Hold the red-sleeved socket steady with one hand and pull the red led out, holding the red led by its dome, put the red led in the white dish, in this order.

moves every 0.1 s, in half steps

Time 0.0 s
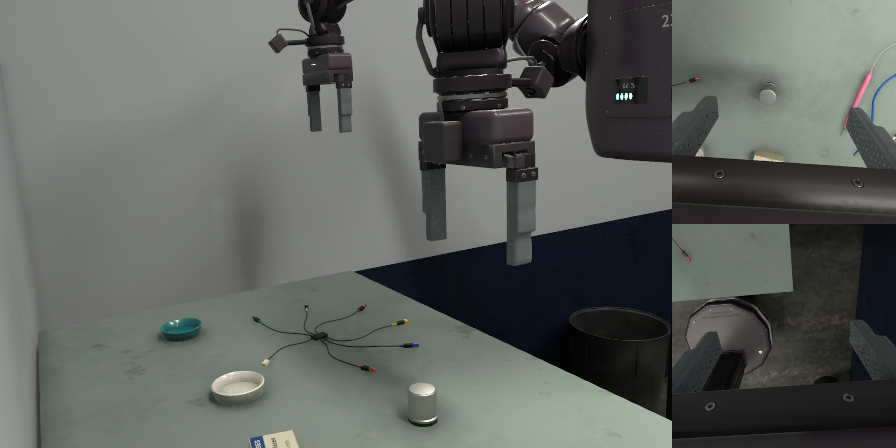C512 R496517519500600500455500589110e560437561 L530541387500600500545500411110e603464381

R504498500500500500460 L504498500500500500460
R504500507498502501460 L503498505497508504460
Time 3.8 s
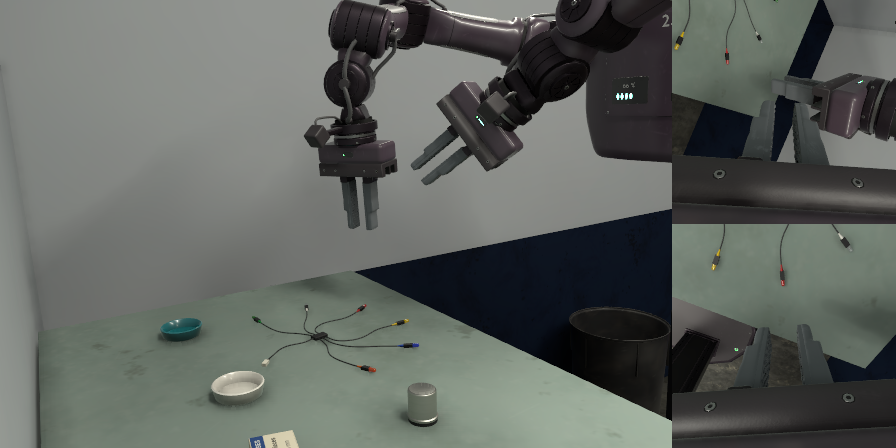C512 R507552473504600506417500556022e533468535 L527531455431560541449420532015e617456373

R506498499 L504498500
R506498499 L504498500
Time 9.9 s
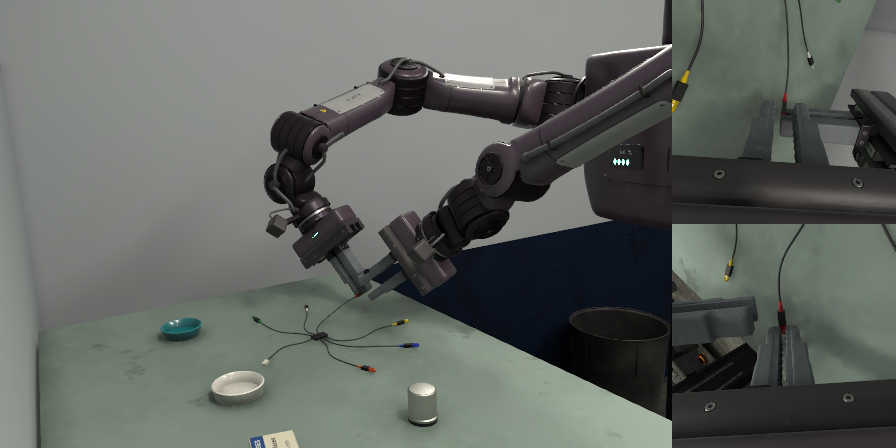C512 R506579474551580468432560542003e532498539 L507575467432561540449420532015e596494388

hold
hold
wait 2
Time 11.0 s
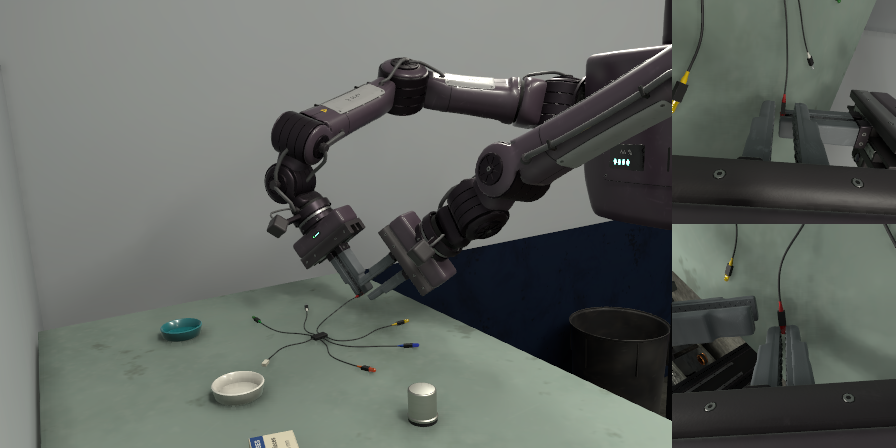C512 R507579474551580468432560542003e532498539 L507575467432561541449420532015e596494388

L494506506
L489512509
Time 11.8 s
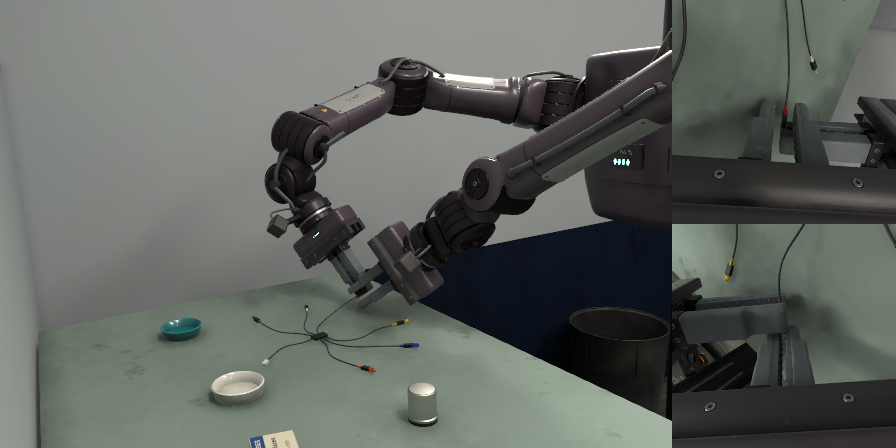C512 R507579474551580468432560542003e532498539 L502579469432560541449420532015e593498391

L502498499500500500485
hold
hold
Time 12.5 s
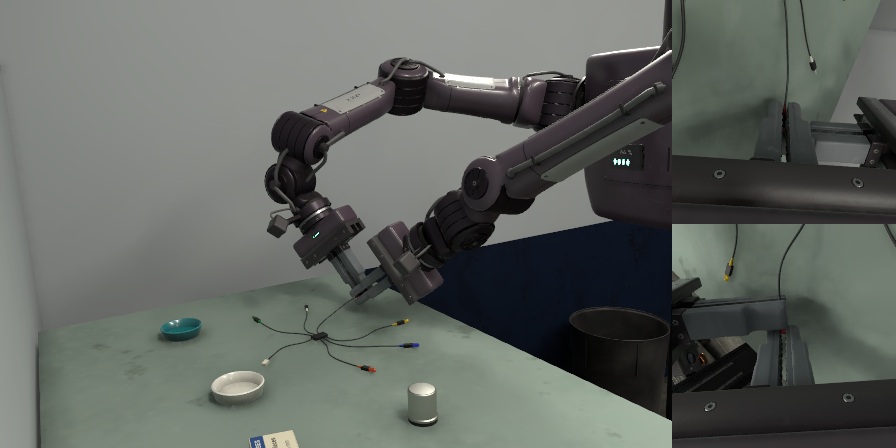C512 R507579474551580468432560542003e532498539 L502579469432560541449420532003e593498391

R507498505
R510498510
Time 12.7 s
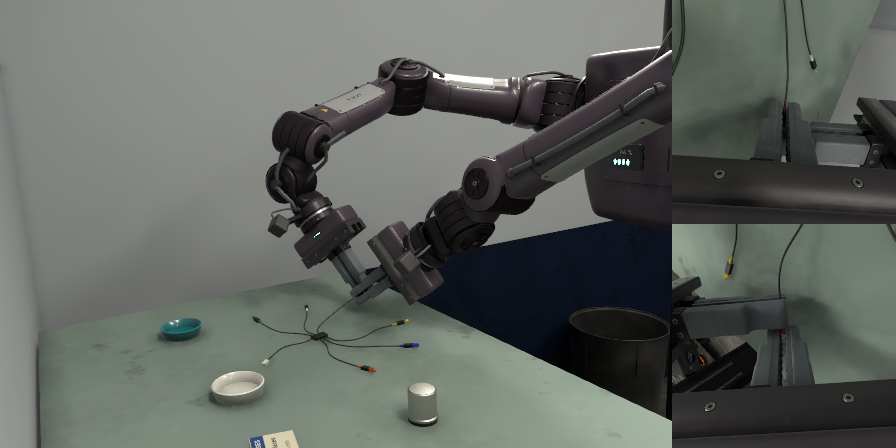C512 R507579474551580468432560542003e532498540 L503579470432560542449420532003e593498391

R512498514
R512498514
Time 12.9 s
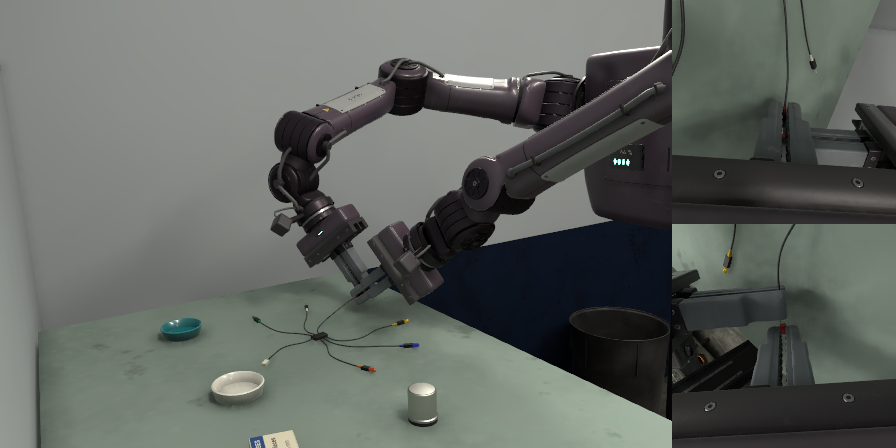C512 R508579475551580468432560542003e532498542 L503579469432560542449420532003e593498391

R511498512
R508498507
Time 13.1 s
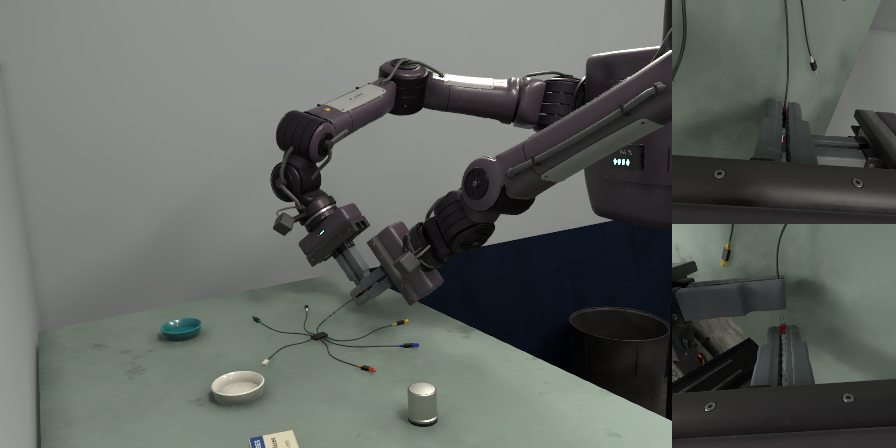C512 R509579477551580468432560542003e533498544 L502579469432560541449420532003e593498391

hold
hold
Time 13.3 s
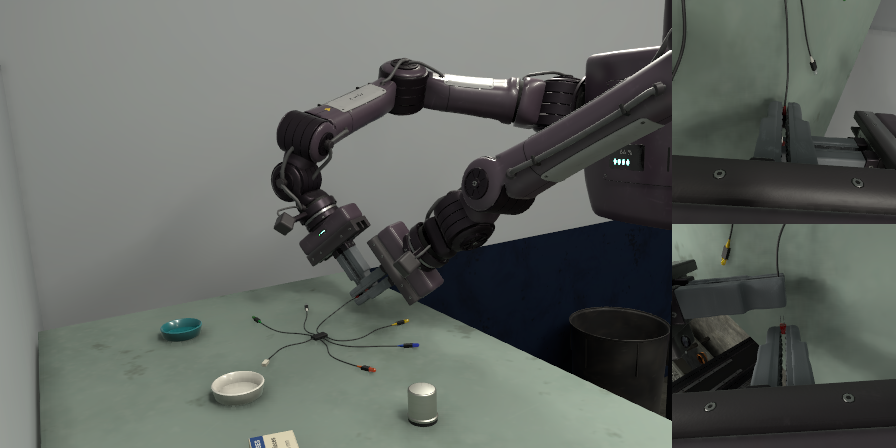C512 R509579477551580468432560542003e533498544 L502579469432560541449420532003e593498391

R498490505
R491478509
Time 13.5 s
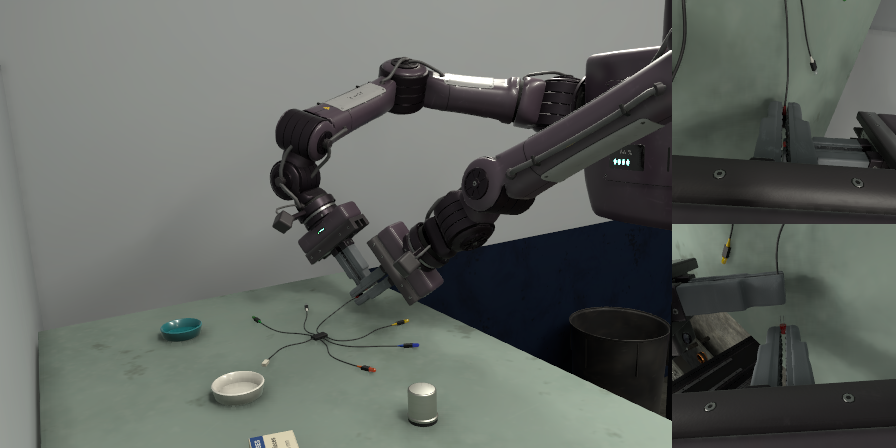C512 R508578478551580468432560542003e533498544 L502579469432560541449420532003e593498391

R477468497501504506500 L504500500
R463464475501506513500 L504502500
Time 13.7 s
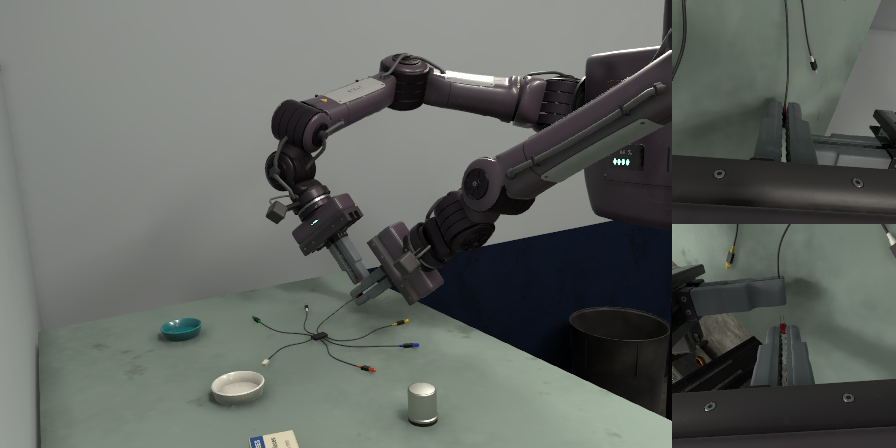C512 R505574477548581467431558543003e533496543 L503579469432560541449420532003e593498391

R458478441501510522500e498488467 L503502498
R456494413500514530500 L501502497500500500510
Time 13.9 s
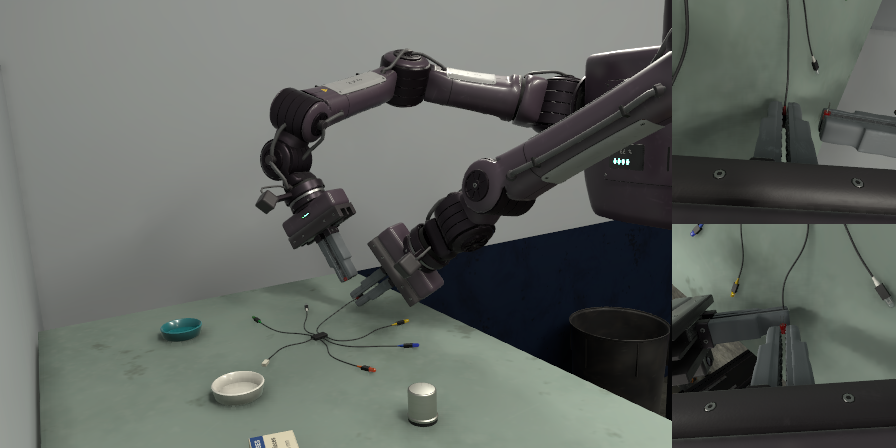C512 R499572469539586466428551546003e533494540 L502580469432560541449420532003e593498391

R457500403501516531500 L502502499
R454500402499516531500
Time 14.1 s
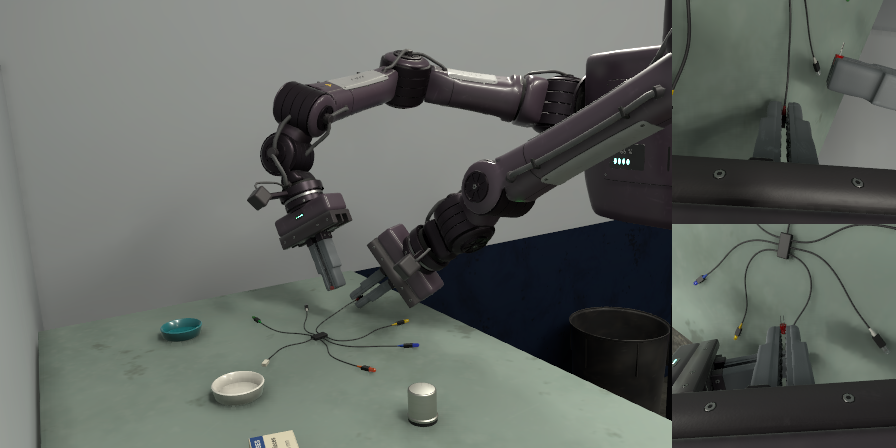C512 R494572458527590465425543551003e532495536 L502580469432560541449420532011e593498391

R453498400499516531500
R453498400500516532500
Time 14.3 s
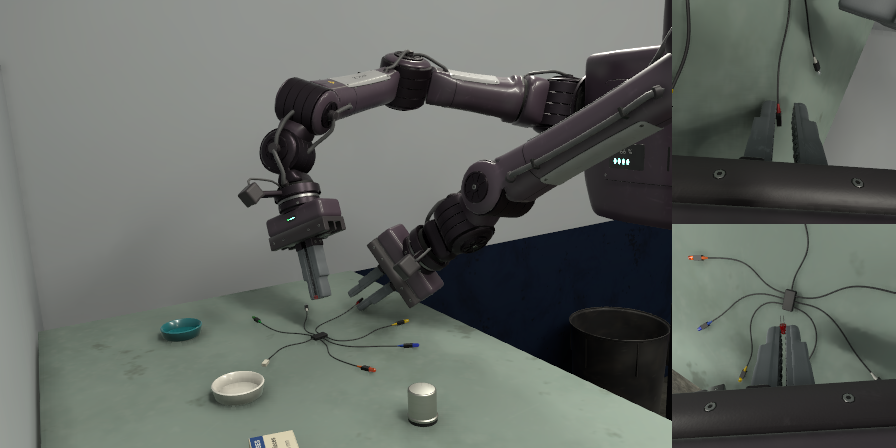C512 R490572450518591463424537554003e532496529 L502580469432560541449420532013e593498391

R454498402500516532500
R454498402500516532500 L505496497
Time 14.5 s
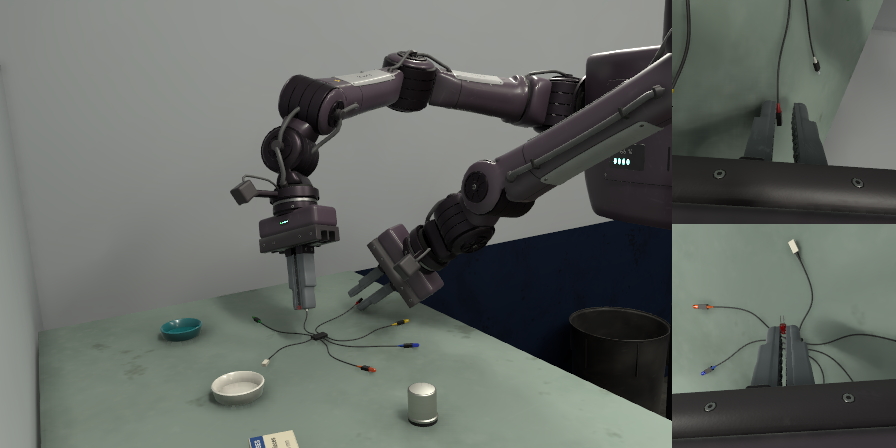C512 R483572437502593463424525560003e532497522 L502580469432560541449420532013e593498391

R454498402500516532500 L513492499
R454498402500516532500e526508399 L522484499
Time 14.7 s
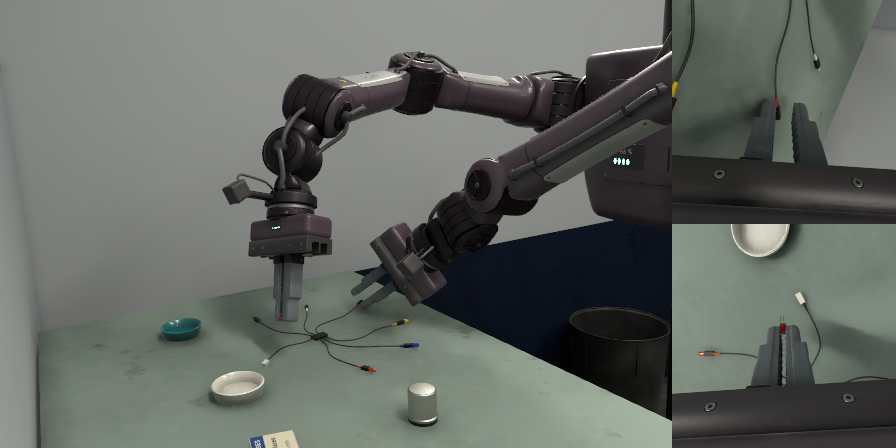C512 R478572426489592463425516564003e534498512 L504579469432560541449420532013e593498390

R455496404500516532500e536518388 L535466492
R457496407500516532500e549538379 L543450487500500500527
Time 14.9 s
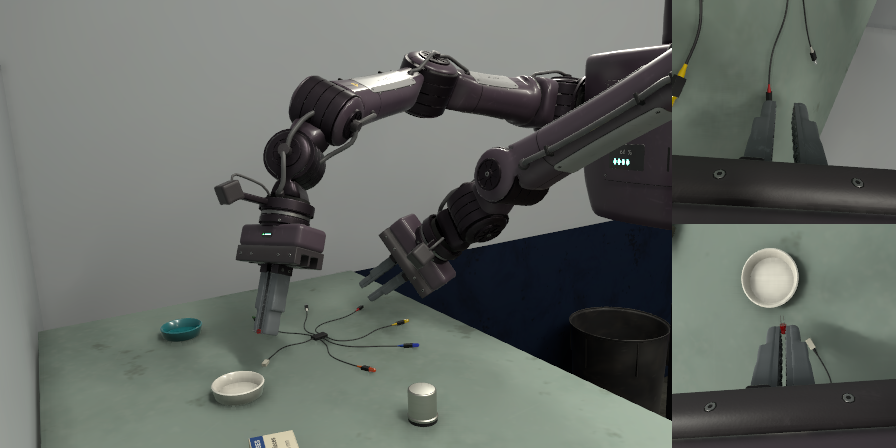C512 R472572415476590465428508568003e537499501 L508575468432560541449420532013e595495388

R464508424501514527500e555552382 L545442482
R475518443500510521500e561564397 L539442480
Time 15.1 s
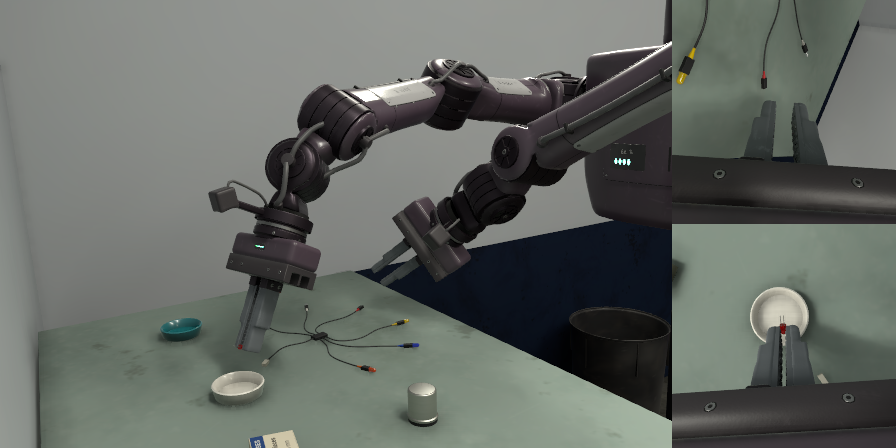C512 R468573407467588467430501572003e543503488 L513568466432560541449420532019e599491385

R490522469498506513500e541556438 L528456484
R501522493 L517472493500500500500
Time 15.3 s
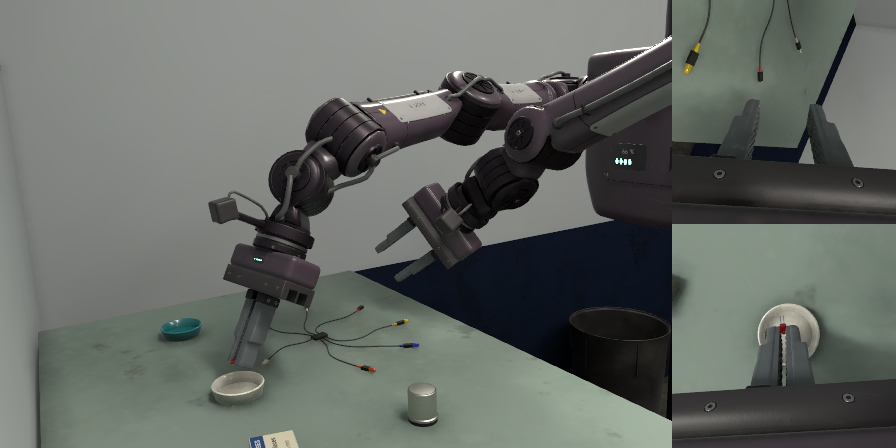C512 R467576404463587467432499573003e548509481 L516564464432560541449420532040e603487382

R501516506 L507488501
L502496503
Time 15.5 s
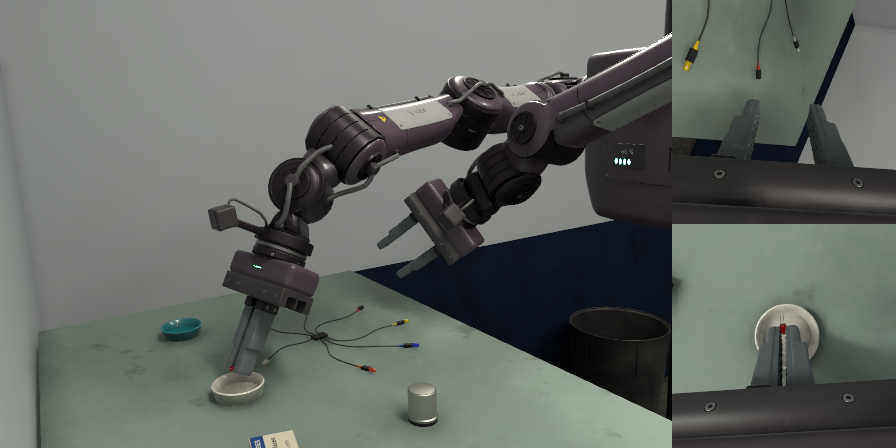C512 R467578404463587467432499573003e549511480 L516563464432560541449420532040e604486381

hold
L503498501
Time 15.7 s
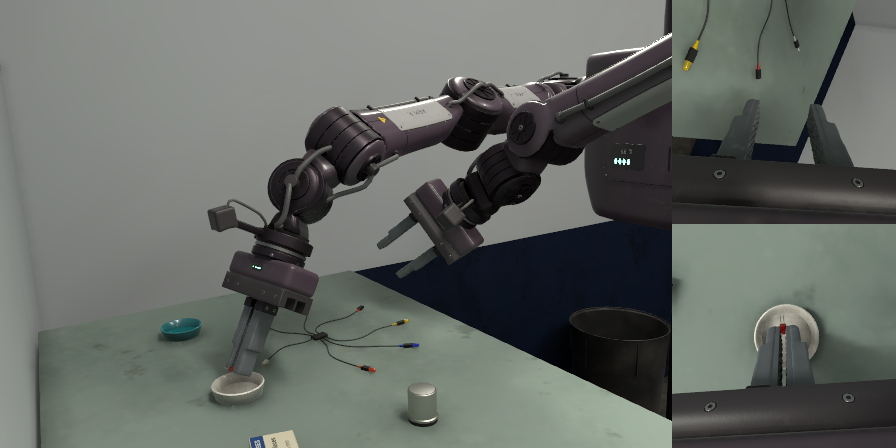C512 R467578404463587467432499573003e549511480 L516563464432560541449420532040e604486381

hold
hold
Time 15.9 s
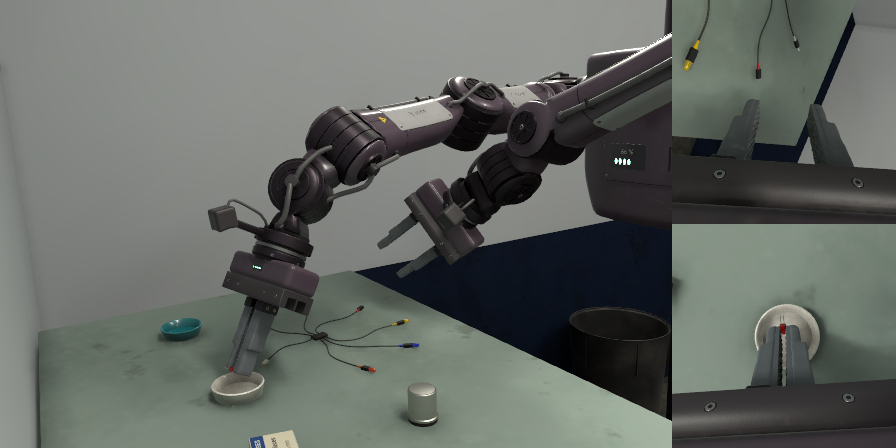C512 R467578404463587467432499573003e549511480 L516563464432560541449420532040e604486381

hold
L499498503
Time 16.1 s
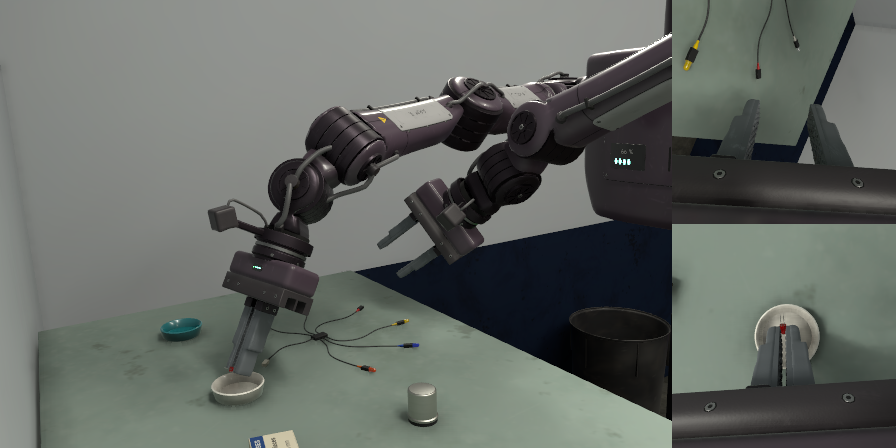C512 R467578404463587467432499573003e549511480 L516563464432560541449420532040e604486381

hold
hold
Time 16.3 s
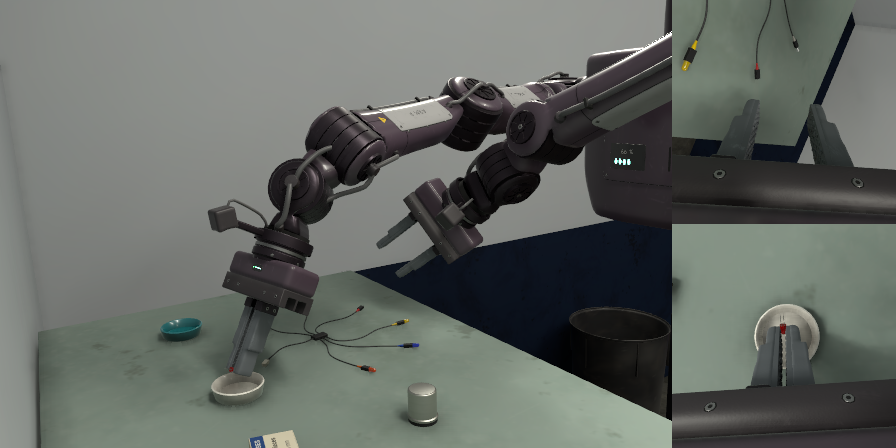C512 R467578404463587467432499573003e549511480 L516563464432560541449420532040e604486381

R507502508
R508506509
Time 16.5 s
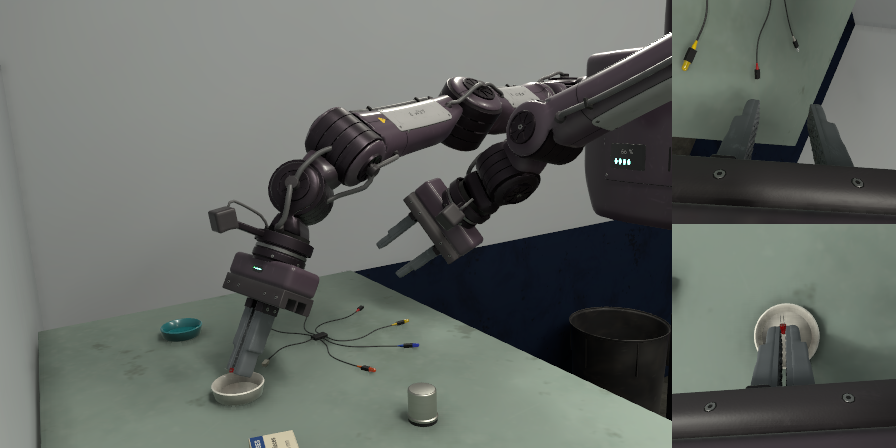C512 R467578405463587467432499573003e549511481 L516563464432560541449420532040e604486381

R509512511
R509516511
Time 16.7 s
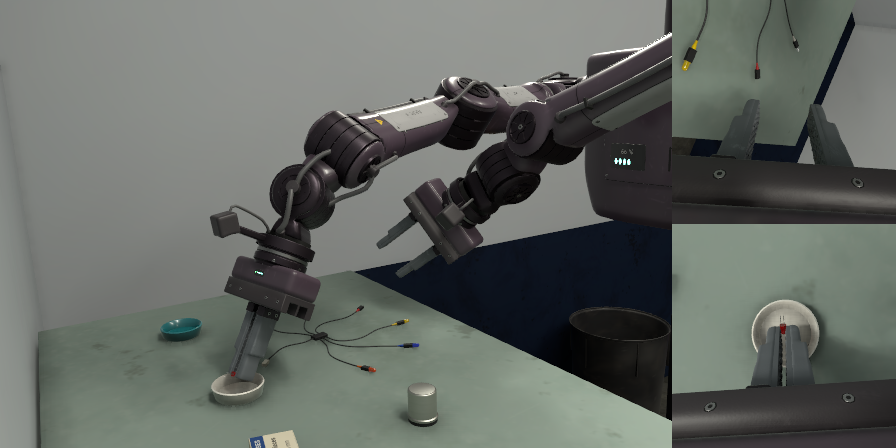C512 R467580405463587467432499573003e547511482 L516563464432560541449420532040e604486381

R508514509
R507508508500500500510
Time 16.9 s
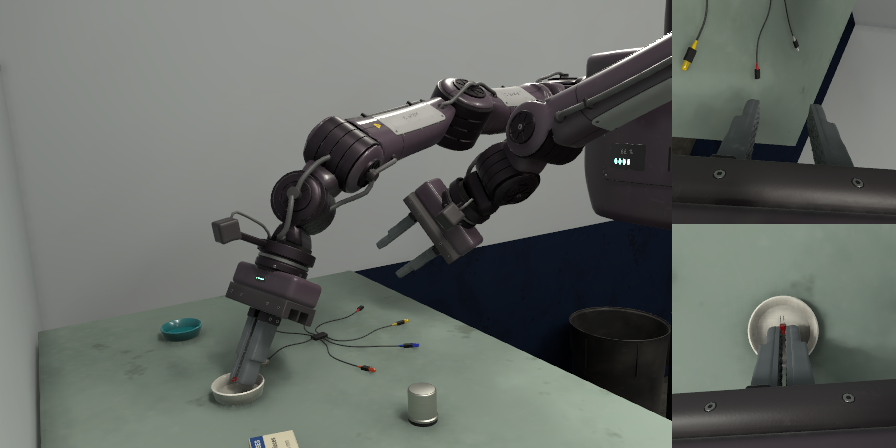C512 R467581406463587467432499573003e546511483 L516563464432560541449420532040e604486381

hold
R506500506
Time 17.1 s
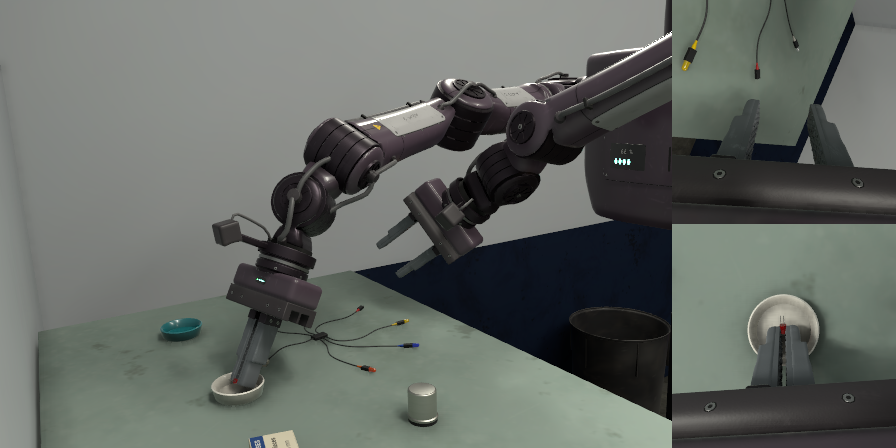C512 R467582406463587467432499573003e546511483 L516563464432560541449420532040e604486381

hold
hold
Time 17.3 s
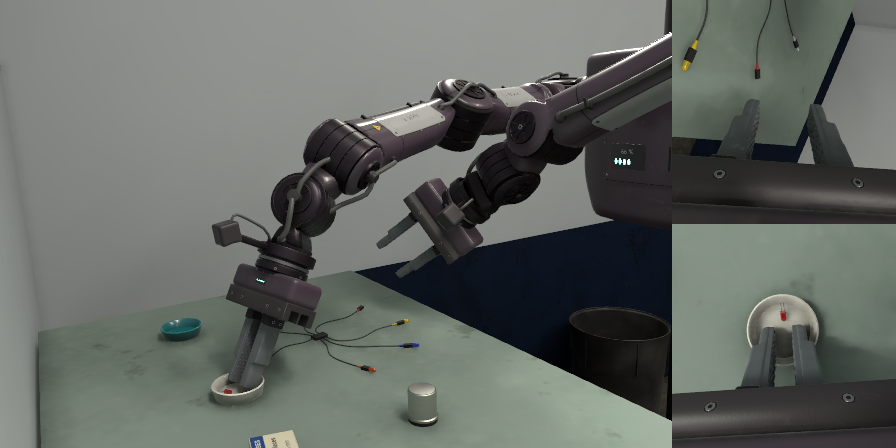C512 R467582406463587467432499573013e546511483 L516563464432560541449420532040e604486381

hold
R507496505
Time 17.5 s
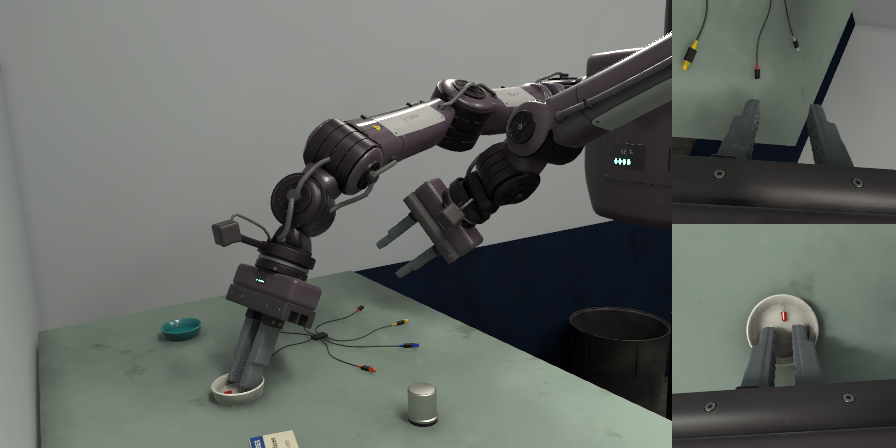C512 R467582406463587467432499573013e546511483 L516563464432560541449420532040e604486381

R507488505
R506478506
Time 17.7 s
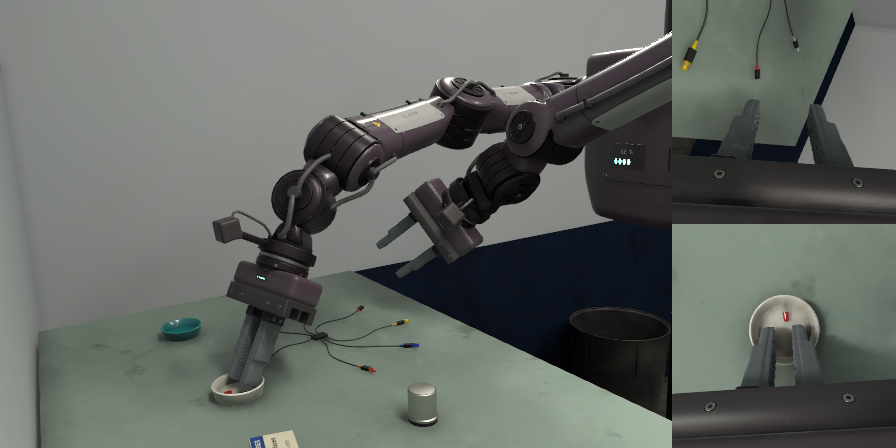C512 R468580406463587467432499573013e546511484 L516563464432560541449420532040e604486381

R504462507
R506448506500500500527
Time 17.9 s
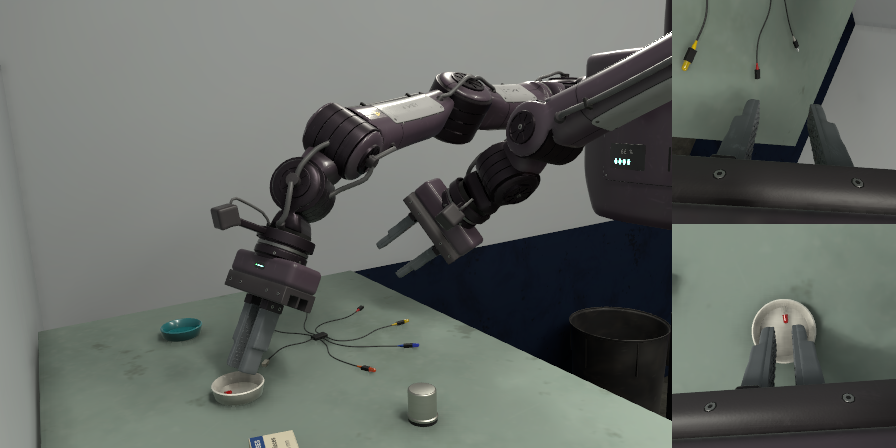C512 R467577406463587467432499573013e546509484 L516563464432560541449420532040e604486381

R506440506
R506442506
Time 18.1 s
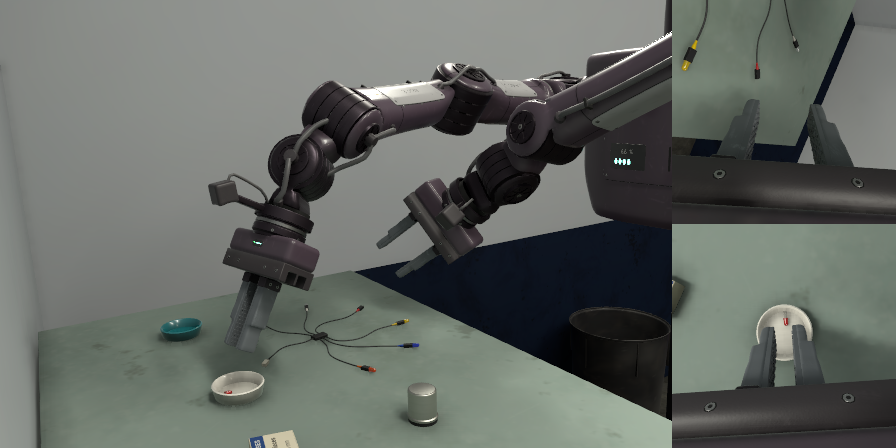C512 R467569406463587467432499573013e546505484 L516563464432560541449420532040e604486381

R507456505
R507474505
